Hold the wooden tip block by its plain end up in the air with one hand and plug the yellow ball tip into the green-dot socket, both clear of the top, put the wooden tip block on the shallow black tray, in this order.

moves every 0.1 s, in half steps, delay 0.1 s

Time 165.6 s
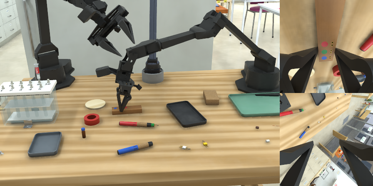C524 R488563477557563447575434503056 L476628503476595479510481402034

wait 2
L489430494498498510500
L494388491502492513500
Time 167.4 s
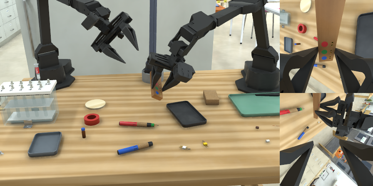C524 R491569473558562447575434503056 L509598475456589511586538535034

R510494482 L474444417541416518500
R509490484 L477448430533428517500
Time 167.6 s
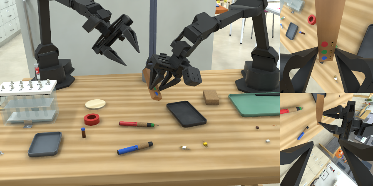C524 R492570472558562447575434503056 L508595468450586510571534562034

R507486485497500495500 L481454451524448513500
R505484487 L484460468514466511500
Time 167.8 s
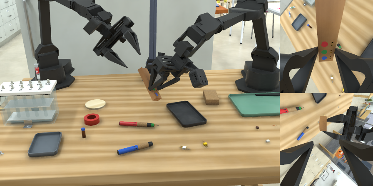C524 R492571472558562447575434503056 L506593463446584508557529577034

L487468481507482507500
L490472488503490507500
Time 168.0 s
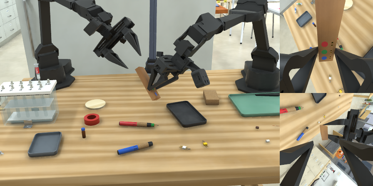C524 R493572471558563448574433503056 L505592462445583507552528581034

R502476492
hold
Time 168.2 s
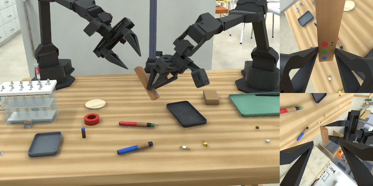C524 R493572471558563448574433503056 L505591461444583507550527582034

hold
hold
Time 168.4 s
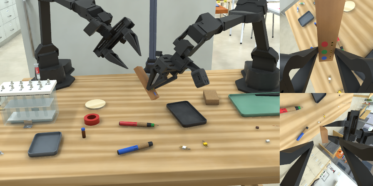C524 R493571471558562448574433503056 L505591461444583507550527582034

R515494495492496500500
R529510496489492504500
R540524485
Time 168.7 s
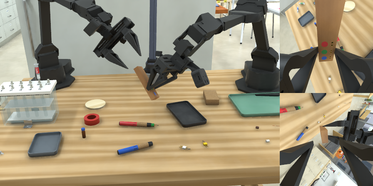C524 R493572470558562447575434504056 L505591461444583507550527582034

R545526478
R536516474
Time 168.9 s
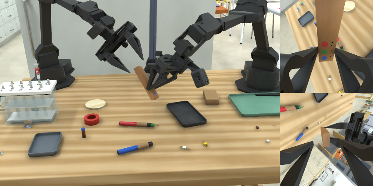C524 R496576470558563448576435506056 L505591461444583507550527582034

R525504476495500497487
R518492483
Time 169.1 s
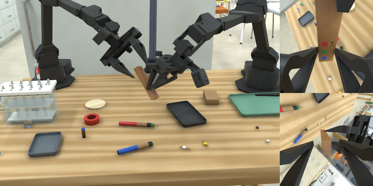C524 R499580468558563448576436507056 L505591461444583507550527582034

hold
hold
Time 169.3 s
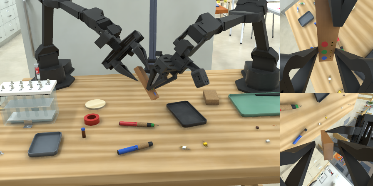C524 R499581467557563448576436507043 L505591461444583507550527582034

R509478496495498495460
R507476497495498495460
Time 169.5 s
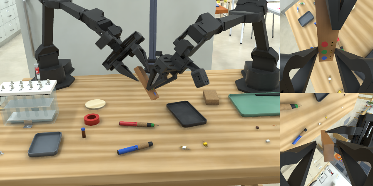C524 R500581467557563448576436507039 L505591461444583507550527582034

R507476497495500495466
hold
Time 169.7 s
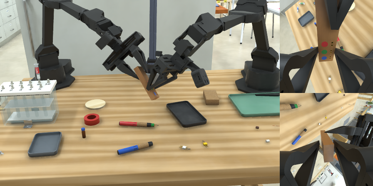C524 R500581467558563448576436507021 L505591461444583507550527582034

R505476497495500497500
hold
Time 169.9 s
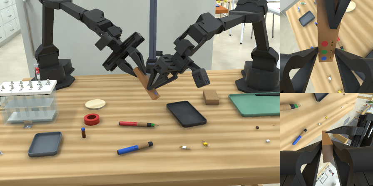C524 R500582466557563448576435505016 L505591460444582507549527583034

hold
hold
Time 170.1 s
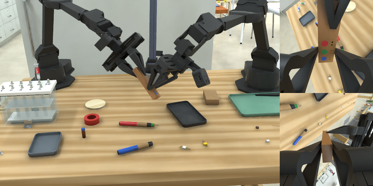C524 R499582466557563448576435505016 L505591460444582507549527583034

L496482501497502504518
hold
hold
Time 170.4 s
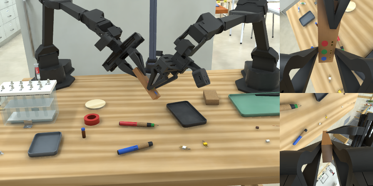C524 R500582466557563448576435506015 L505591460444582507549527583039

hold
hold
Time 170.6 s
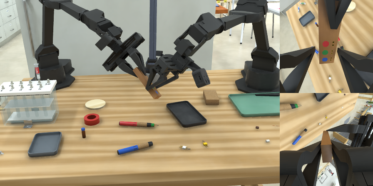C524 R500582467557563448576436506015 L505591460444582507549527583052

hold
L508464502495502503500
L527436499493500505500
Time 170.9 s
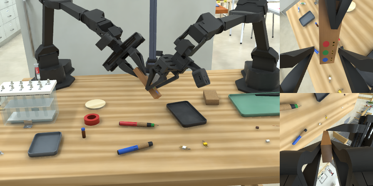C524 R500582467557563448576436507015 L505591461444583507549527583052

L552424494484506497500
L578430485473516484500
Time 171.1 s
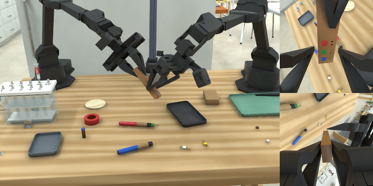C524 R500582467557563448576436507015 L508589461445583507551527582052

L592462479460528468500
L590504479454536456500
